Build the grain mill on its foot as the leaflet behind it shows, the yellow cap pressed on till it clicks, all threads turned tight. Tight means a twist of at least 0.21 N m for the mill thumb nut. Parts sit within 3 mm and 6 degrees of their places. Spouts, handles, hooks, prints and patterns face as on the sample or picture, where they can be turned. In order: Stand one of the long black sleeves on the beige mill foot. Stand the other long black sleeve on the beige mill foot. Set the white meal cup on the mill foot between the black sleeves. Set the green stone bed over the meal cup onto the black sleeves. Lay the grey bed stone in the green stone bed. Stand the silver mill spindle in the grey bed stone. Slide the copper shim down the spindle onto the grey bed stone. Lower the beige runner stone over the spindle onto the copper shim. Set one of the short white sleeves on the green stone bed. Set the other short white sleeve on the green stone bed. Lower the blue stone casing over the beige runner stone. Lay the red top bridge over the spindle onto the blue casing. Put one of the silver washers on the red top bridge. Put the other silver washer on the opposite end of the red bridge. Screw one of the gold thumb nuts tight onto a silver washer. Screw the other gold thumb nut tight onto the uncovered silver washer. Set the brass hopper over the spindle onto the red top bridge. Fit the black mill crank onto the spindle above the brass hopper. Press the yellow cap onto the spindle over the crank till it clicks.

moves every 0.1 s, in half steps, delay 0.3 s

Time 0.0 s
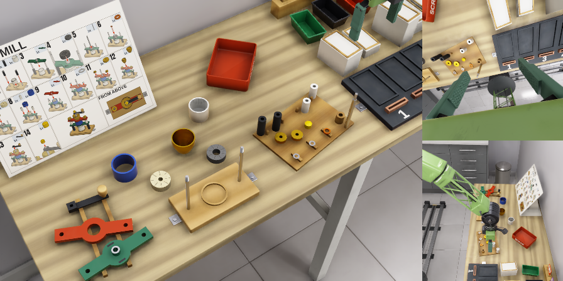C552 R591711500500600500584500555104e634573423

hold
B500498504
B500495516
B500489531
B500484545
B499480557
B498478565
B497476570
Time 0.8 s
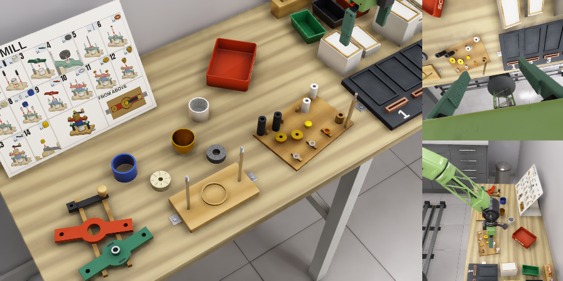C552 R580711493500600500579500562104e629573420

B496476572
B495477569
B494480563
B494484553
B495488541
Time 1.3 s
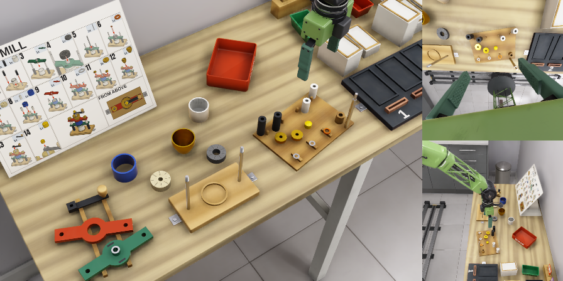C552 R551711465500600500560500580104e618573408

B496493527
B498497512
hold
hold
hold
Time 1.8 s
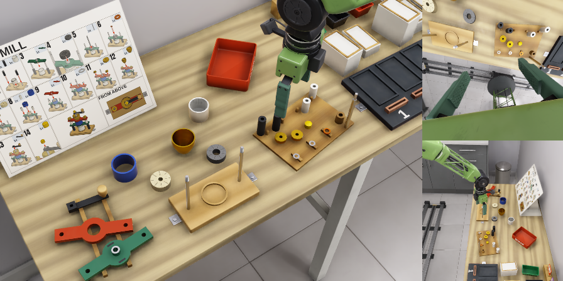C552 R540711446500600500549500587104e614573398

hold
hold
R502486500498506496494
R502478504495514492480
R503496516493524488500
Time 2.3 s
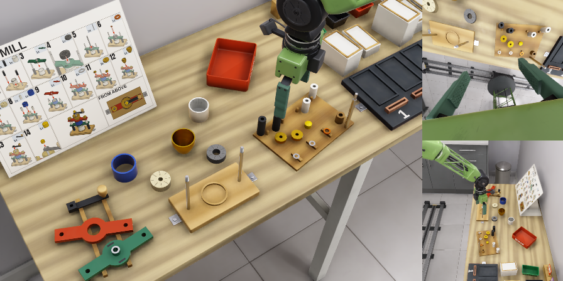C552 R540711447500600500549500587104e614573399

R502524530489532485475
R499556542485536483500
R501576546485536483477
R499586548485538485500
R499586548483538487478
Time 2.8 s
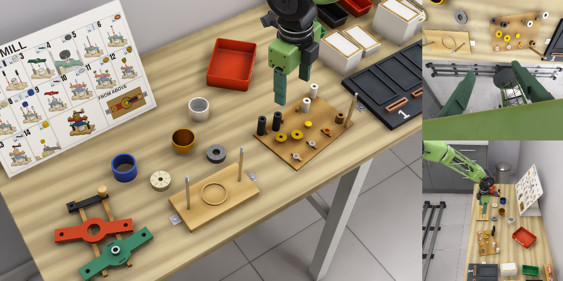C552 R541714453510599490568500573068e609580407

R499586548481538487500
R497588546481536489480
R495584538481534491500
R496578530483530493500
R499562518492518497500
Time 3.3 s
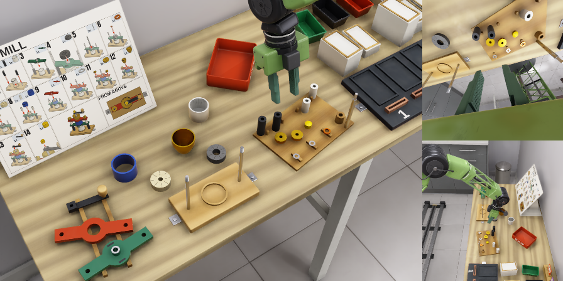C552 R541738465516594469589500545032e597602429

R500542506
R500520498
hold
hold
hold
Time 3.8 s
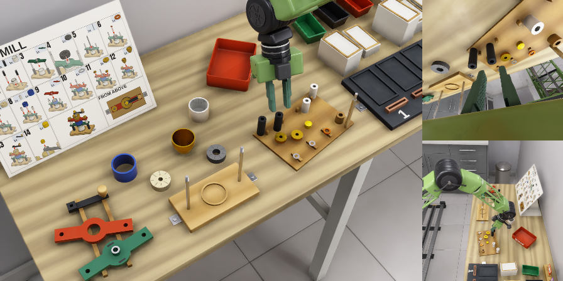C552 R540752470513591460595500532027e593614439

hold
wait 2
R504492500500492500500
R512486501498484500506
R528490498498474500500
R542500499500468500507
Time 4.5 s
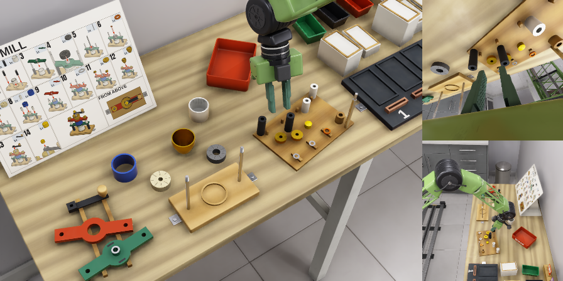C552 R540752470514591460595500532027e593614439

R534506498500474500500
R520512501500482498500
R508514501
hold
hold
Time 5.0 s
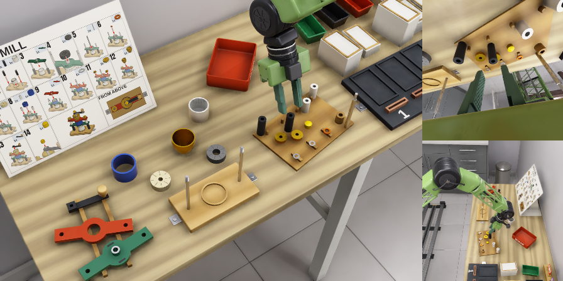C552 R548751469522591464585500553034e594612438

hold
hold
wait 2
R498510500
R498520500
R498530500
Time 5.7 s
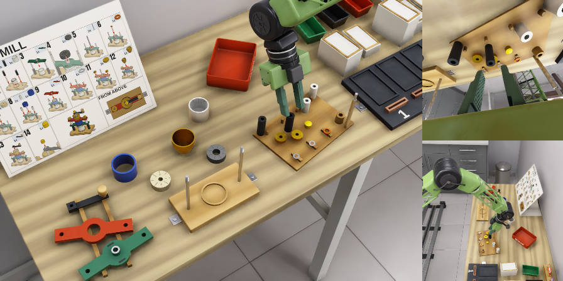C552 R549753470524590464584500555034e594613438

R500534500500500502500
R500532500
R500526500500500500488
R500514500
R500508500
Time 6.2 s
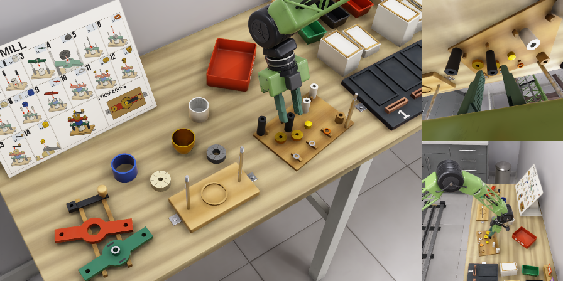C552 R548760470523591464584500555034e591617440

hold
hold
hold
R502500498500500500490
hold
R500500500
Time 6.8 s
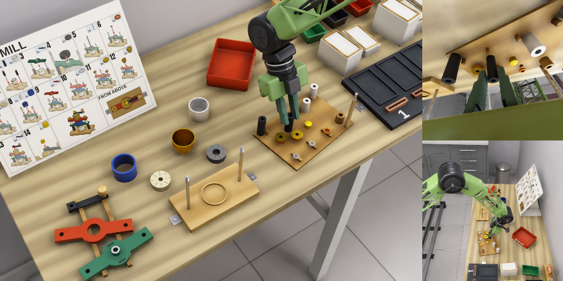C552 R548762470523590464584500555022e591619440

hold
hold
R500500500500500500493
hold
R500500500500500500504
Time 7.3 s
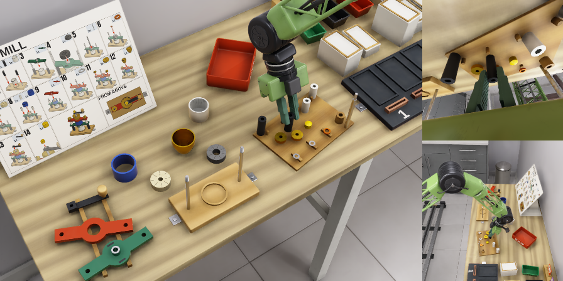C552 R548762469523590464584500555018e591619440

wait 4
R500484500
R500464500
R498442496
R491430493
R478420477
R463416462
R446430446
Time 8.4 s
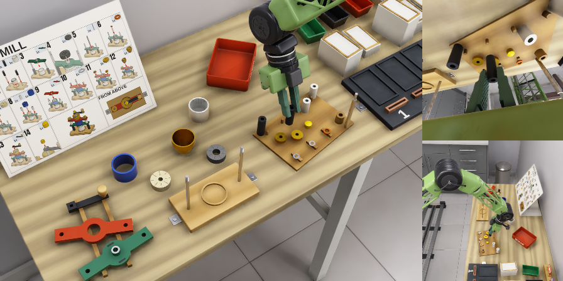C552 R548751469523591464584500555018e594612437

R435448436
R429464431
R429468427
R427472425
R427472425
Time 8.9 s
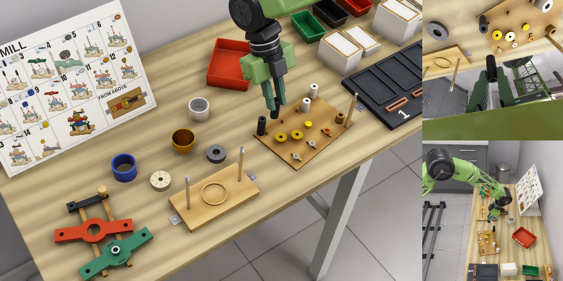C552 R533734454524591465584500555018e590604423

R427472427
R427472427
R427472427
R429472427
R427472427
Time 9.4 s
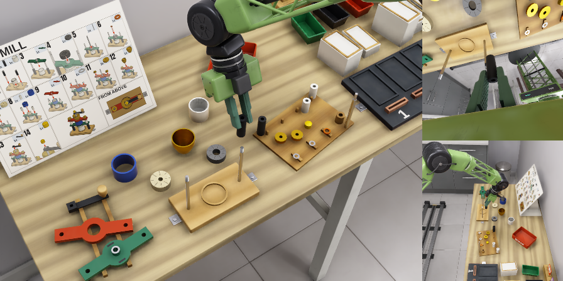C552 R513726434523591465584500555018e581604409

R427476427
R433492432
R444510442
R465526464
R487532487
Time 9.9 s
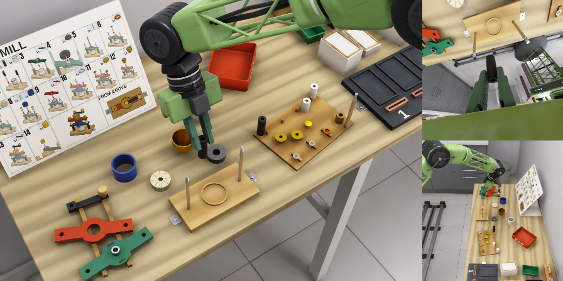C552 R493720415524591465584500555018e572608397

R498524500
hold
hold
hold
hold
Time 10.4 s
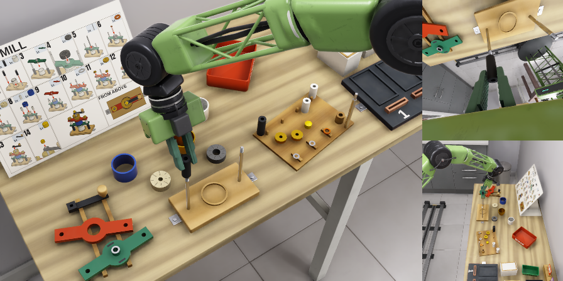C552 R488726410523590464584500555018e567613396

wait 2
R502506500
R502514502
R500518502
R500522500
R500534500
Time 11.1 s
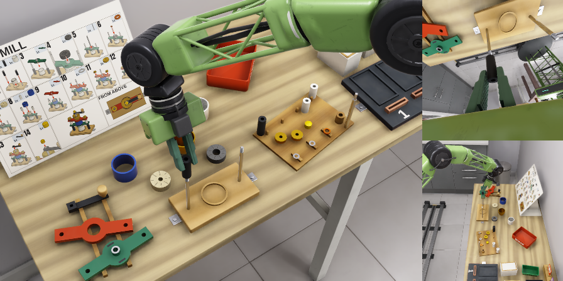C552 R489727410523590464584500555018e567613396

R500550500
R500564500
R500568500
R500570500
R500570500
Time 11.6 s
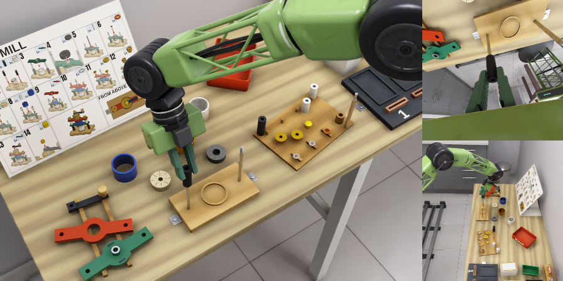C552 R489738411523590464584500555018e564618397

R500566500
R500558500
R500542500
R500526500
R502512500
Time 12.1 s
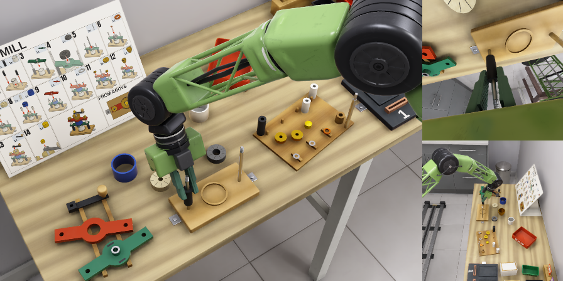C552 R488756410523590464584500555018e558628399

hold
hold
R500500500
R500500500500500500510
hold
hold
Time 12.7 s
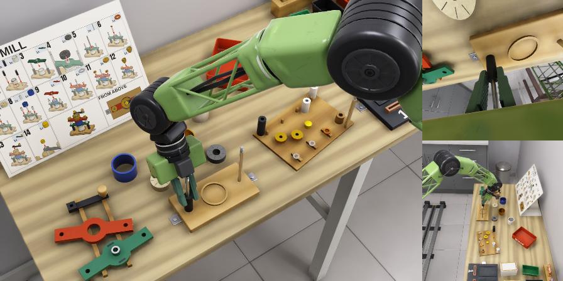C552 R489760410523590464584500555018e557630400

hold
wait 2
R500484500
R500464500
R500438502
R502422502
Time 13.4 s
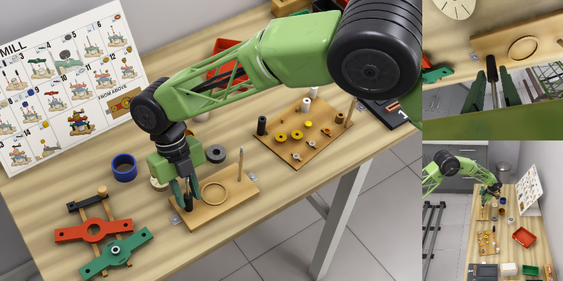C552 R489760410523590464584500555028e558629400

R507406508
R511400515500500500503
R522404531
R533416544
R546442563
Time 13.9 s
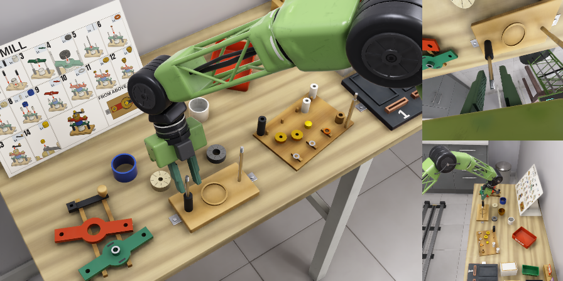C552 R489740412523591464584500555028e565617398

R555468576
R560498582
R562518582
R560534580
R559540578
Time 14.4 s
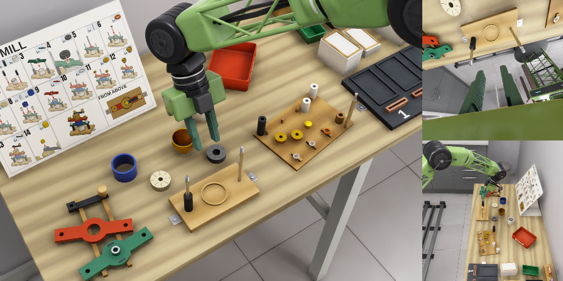C552 R501724427523591464584500555031e577608406

R557544578
R557546578
R557548576
R555548574502498500503
R549556565
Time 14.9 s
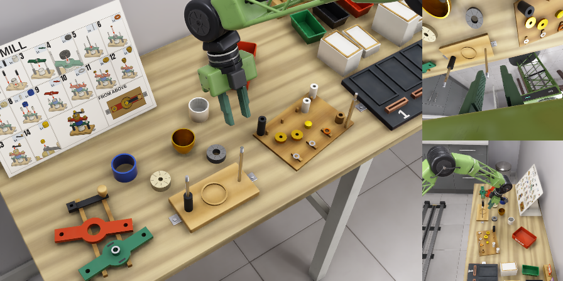C552 R518733449523590464584500555031e583610421

R538560552
R522554531
R511542513
R502522502
R500506500500500500500
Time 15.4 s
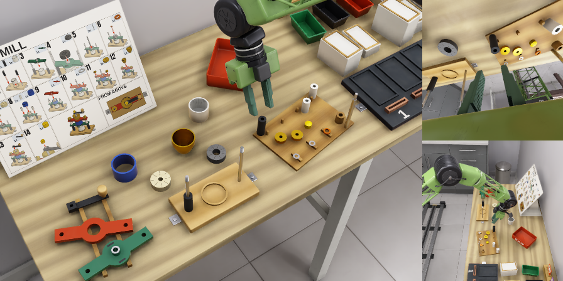C552 R531748466523591465583500555034e585618433

hold
hold
hold
hold
hold
R498510502
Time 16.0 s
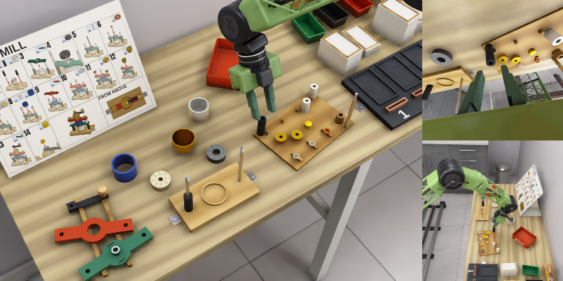C552 R531752466523591465583500555034e585619434

R498522502
R498532502
R500534500
R500530500
R500524500500500500488
R500516500
R500510498
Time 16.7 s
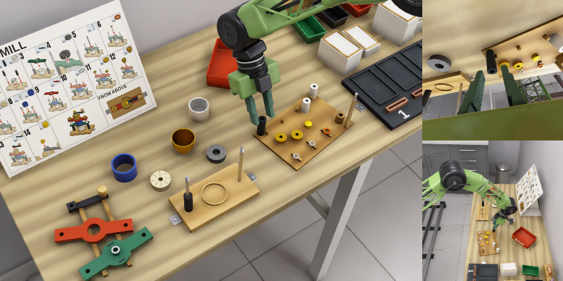C552 R531759467523591465583500555034e582624436

hold
hold
hold
hold
R502500500500500500489
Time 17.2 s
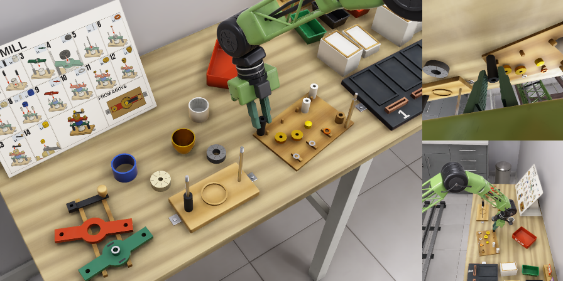C552 R531762466523591465583500555022e582625436

hold
hold
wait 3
R500486500
R500470500
R498452496
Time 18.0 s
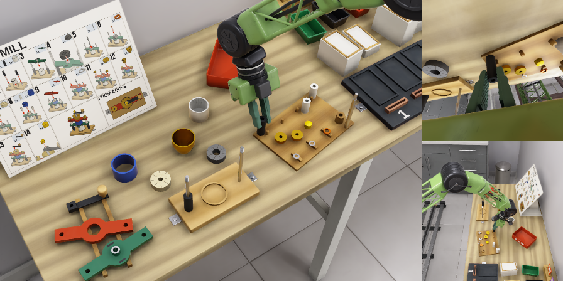C552 R531762466523591465583500555018e582625436

R495440488
R488430469
R483428451
R476432438
R475436432
